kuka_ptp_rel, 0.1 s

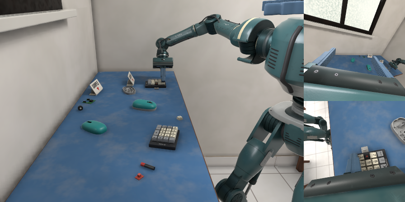R joints 63 111 -94 71 -36 79 -116, 211 -629 45, 28 50 -82, 87 -49 0, 0. L joints 61 38 -14 130 -108 68 23, 428 96 431, 62 -78 -7, -78 -62 3, 110. Torso joints 354. Base. Camera 907 432 444, -47 -80 -38, -86 51 0

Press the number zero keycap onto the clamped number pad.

R: PTP_REL {A1 0.02, A2 -0.21, A3 -0.28, A4 -0.27, A5 0.16, A6 -0.07, A7 -0.23}
L: PTP_REL {A1 0.10, A2 -0.07, A3 -0.11, A4 -0.03, A5 -0.09, A6 0.03, A7 0.05}
